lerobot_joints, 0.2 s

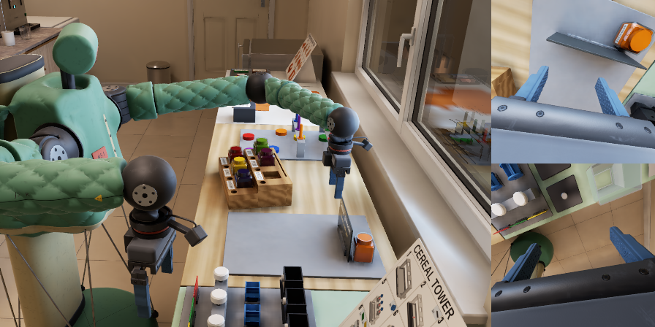R joints 15 110 -7 106 111 -92 12, 564 -686 291, 0 0 -100, 0 -100 0, 110. L joints 97 20 -89 78 96 -94 70, 884 -20 176, -1 1 -100, 19 -98 -1, 76. Torso joints 498. Base. Camera 825 -1337 860, -14 89 -43, 99 17 2
{"right_j1.pos": 14.8, "right_j2.pos": 109.9, "right_j3.pos": -7.2, "right_j4.pos": 105.5, "right_j5.pos": 110.5, "right_j6.pos": -92.3, "right_j7.pos": 12.2, "right_grip.pos": 100, "left_j1.pos": 96.8, "left_j2.pos": 19.7, "left_j3.pos": -89.3, "left_j4.pos": 78.3, "left_j5.pos": 95.8, "left_j6.pos": -94.4, "left_j7.pos": 70.0, "left_grip.pos": 69, "t1.pos": 498.1, "forward.pos": 0.0, "left.pos": 0.0, "turn_left.pos": 0.0}

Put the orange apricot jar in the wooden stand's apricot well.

{"right_j1.pos": 14.9, "right_j2.pos": 109.9, "right_j3.pos": -7.3, "right_j4.pos": 105.6, "right_j5.pos": 110.5, "right_j6.pos": -92.3, "right_j7.pos": 12.2, "right_grip.pos": 100, "left_j1.pos": 96.3, "left_j2.pos": 12.7, "left_j3.pos": -89.9, "left_j4.pos": 68.1, "left_j5.pos": 94.8, "left_j6.pos": -93.3, "left_j7.pos": 65.6, "left_grip.pos": 69, "t1.pos": 498.8, "forward.pos": 0.0, "left.pos": 0.0, "turn_left.pos": 0.0}
